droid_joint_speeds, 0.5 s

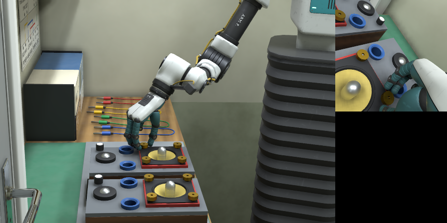R joints 9 26 91 2 -72 43, 473 -455 131, 0 0 -100, 76 -65 0, 26, tips 15 26 124, 23 68 126, 6 68 125, -10 40 66, -21 39 60. Torso joints 452. Base. Camera 1743 -95 697, -92 -21 -34, -24 97 4

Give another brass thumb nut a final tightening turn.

[0.00, 0.00, 0.00, 0.00, 0.00, 0.00, 0.99, 0.001, 0.023, -0.007, -0.002, -0.011, -0.004, 0.000, -0.012, -0.005, 0.000, 0.000, -0.006, 0.001, 0.002, -0.003, 0.000, 0.000, 0.000, 0.000]
